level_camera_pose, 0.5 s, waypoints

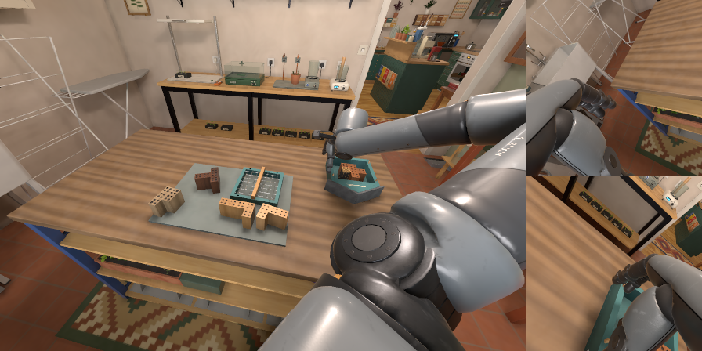R 253 414 590, 1 100 -1, 20 1 98, 96, tips 17 -13 122, 29 106 124, 6 107 124, -13 41 66. L -520 233 99, -1 100 0, 67 0 -74, 96, tips 17 13 122, 29 -106 123, 6 -107 125, -18 -107 121. Base. Head -42 40. Camera 540, 1 64 77, 100 -1 0
R563603397501600499520501598096t500500500i500500500m500500500r500500500 L370558275499600500567500426096t500500500i500500500m500500500r500500500 B500500500 E500500

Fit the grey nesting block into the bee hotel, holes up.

R518604394504600499525500597096r500500501
